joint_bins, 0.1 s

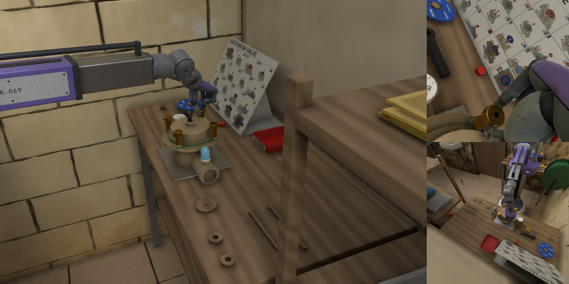R joints 3 85 181 19 -53 -32, 805 26 145, -1 0 -100, 92 38 0, 4, tips 12 30 121, 15 65 122, 7 34 83, -9 31 76, -18 32 67. Torso joints 701. Base. Camera 180 -1006 694, 47 73 -49, 83 -56 -4

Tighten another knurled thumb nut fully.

124 128 125 109 131 161 0 128 130 127 128 126 127 128 127 127 128 128 127 128 128 127 128 128 128 128
